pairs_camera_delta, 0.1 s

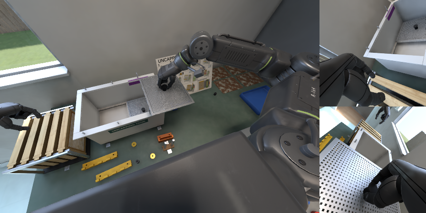R 23 -84 467, -5 54 84, -100 2 -7, 4, tips 13 29 104, 13 54 105, 5 38 53, -8 36 47, -18 35 43. L -462 55 383, 0 54 84, -27 81 -52, 21, tips 13 -16 104, 13 -63 105, 5 -37 62, -8 -34 56, -18 -33 50. Base. Head -19 57. Camera 648, 0 -54 -84

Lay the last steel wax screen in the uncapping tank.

R: position x=-63 y=+5 z=-5 rotation rx=+0.1 ry=-0.4 rz=+0.1 grip=-4 thumb thumb_x=+1 thumb_y=+13 thumb_z=-4 index index_x=+2 index_y=-13 index_z=-4 middle middle_x=+0 middle_y=+0 middle_z=+0 ring ring_x=+0 ring_y=-1 ring_z=+1 little little_x=+0 little_y=-1 little_z=+1 | L: position x=+0 y=+0 z=+0 thumb thumb_x=+0 thumb_y=+0 thumb_z=+0 index index_x=+0 index_y=+0 index_z=+0 middle middle_x=+0 middle_y=+0 middle_z=+0 ring ring_x=+0 ring_y=+0 ring_z=+0 little little_x=+0 little_y=+0 little_z=+0 | head pan=+0.1 tilt=+0.0
